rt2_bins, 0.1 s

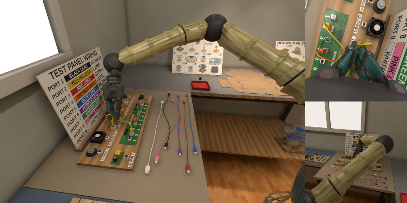R 862 -209 53, -3 35 -94, 100 5 -1, 7. Camera 600 305 462, 15 -85 -51, -98 -17 0

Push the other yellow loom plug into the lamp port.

0 129 127 127 129 127 128 255
